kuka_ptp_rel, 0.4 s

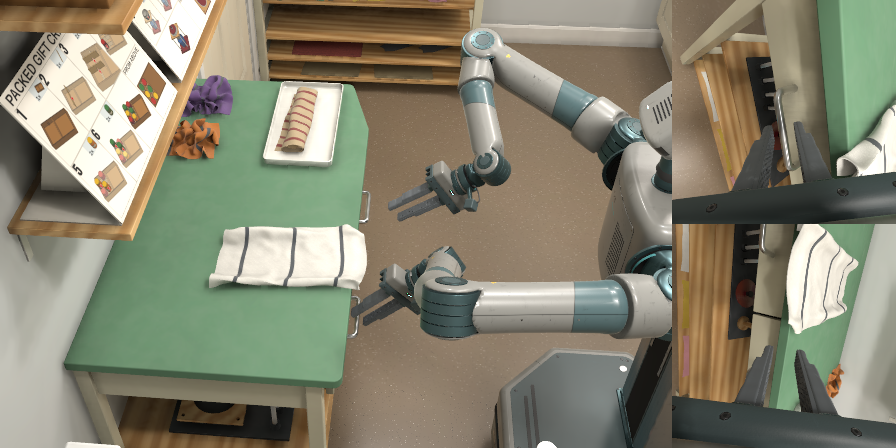R joints 105 42 -115 143 -150 88 20, 594 -183 857, 82 0 -57, 57 0 82, 31. L joints 100 16 -125 116 38 -73 29, 665 49 726, 71 1 -71, 71 0 71, 29. Torso joints 525. Base. Camera 587 1282 2195, 8 -72 -69, -100 -9 -2

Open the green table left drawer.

L: PTP_REL {A1 -0.82, A2 -0.12, A3 -0.20, A4 -1.60, A5 -0.53, A6 0.92, A7 -0.55}
